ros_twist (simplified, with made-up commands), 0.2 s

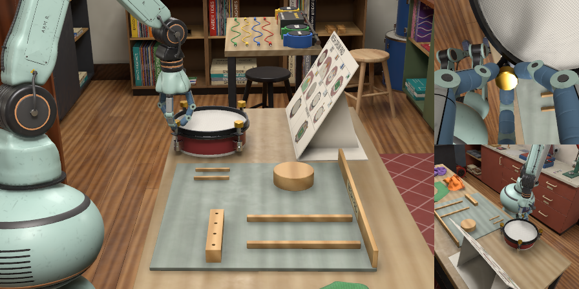R 249 -309 953, 1 -1 -100, -64 -77 0, 20, tips 0 -18 146, 16 9 146, -16 9 146. Base. Camera -1341 -509 1538, 92 5 -38, 4 -100 -3

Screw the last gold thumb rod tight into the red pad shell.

twist: {linear: {x: 0.000, y: 0.000, z: 0.000}, angular: {x: 0.03, y: -0.02, z: -2.04}}
gripper: {position: 0.005}
thumb: {thumb_x: 0.000, thumb_y: 0.000, thumb_z: 0.000}
index: {index_x: 0.000, index_y: 0.000, index_z: 0.000}
middle: {middle_x: 0.000, middle_y: 0.000, middle_z: 0.000}
cmd_vel: {linear: {x: 0.000, y: 0.000}, angular: {z: 0.00}}
